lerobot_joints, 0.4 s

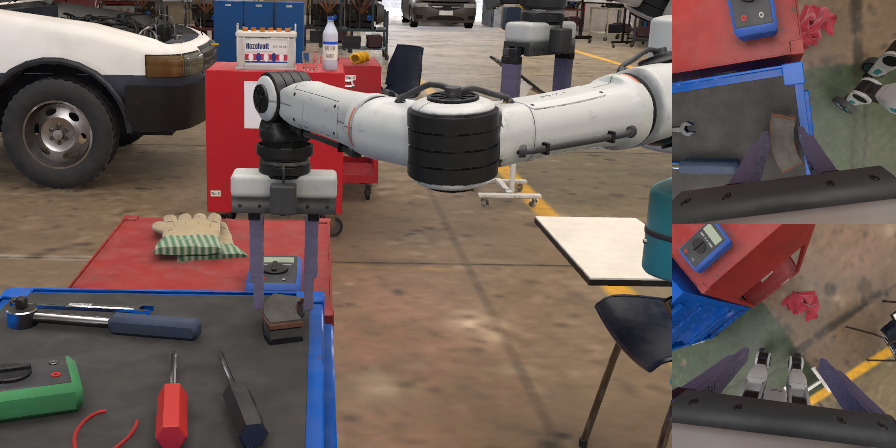R joints 110 13 -83 97 -69 98 -93, 373 5 1094, 0 0 -100, 0 -100 0, 128. L joints 67 78 -66 93 -95 92 -31, 426 484 919, 0 0 -100, -71 -70 0, 52. Torso joints 371. Camera -395 1247 1319, 67 -70 -26, -72 -70 2
{"right_j1.pos": 109.9, "right_j2.pos": 12.7, "right_j3.pos": -83.2, "right_j4.pos": 96.8, "right_j5.pos": -69.1, "right_j6.pos": 98.3, "right_j7.pos": -93.2, "right_grip.pos": 100, "left_j1.pos": 66.8, "left_j2.pos": 77.9, "left_j3.pos": -65.9, "left_j4.pos": 93.4, "left_j5.pos": -94.6, "left_j6.pos": 91.6, "left_j7.pos": -30.8, "left_grip.pos": 41, "t1.pos": 370.9}

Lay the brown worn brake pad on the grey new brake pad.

{"right_j1.pos": 109.9, "right_j2.pos": 12.6, "right_j3.pos": -83.2, "right_j4.pos": 96.7, "right_j5.pos": -69.2, "right_j6.pos": 98.3, "right_j7.pos": -93.2, "right_grip.pos": 100, "left_j1.pos": 66.2, "left_j2.pos": 77.8, "left_j3.pos": -66.1, "left_j4.pos": 93.1, "left_j5.pos": -94.8, "left_j6.pos": 90.8, "left_j7.pos": -31.0, "left_grip.pos": 52, "t1.pos": 370.9}
